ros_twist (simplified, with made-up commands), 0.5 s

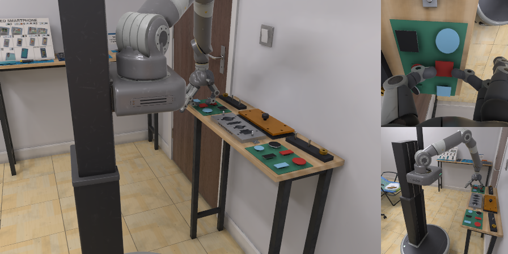R 435 494 866, 5 0 -100, -100 -7 -5, 32, tips 0 -30 158, 30 115 165, 0 25 159, -30 116 164. Base. Camera -132 -935 1427, 31 86 -40, 95 -32 3

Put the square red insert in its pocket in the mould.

twist: {linear: {x: 0.019, y: -0.106, z: 0.073}, angular: {x: 0.04, y: 0.02, z: 0.00}}
gripper: {position: 0.017}
thumb: {thumb_x: 0.000, thumb_y: 0.000, thumb_z: 0.000}
index: {index_x: 0.000, index_y: -0.023, index_z: 0.014}
middle: {middle_x: 0.000, middle_y: 0.000, middle_z: 0.000}
ring: {ring_x: 0.000, ring_y: -0.024, ring_z: 0.015}
cmd_vel: {linear: {x: 0.000, y: 0.000}, angular: {z: 0.000}}
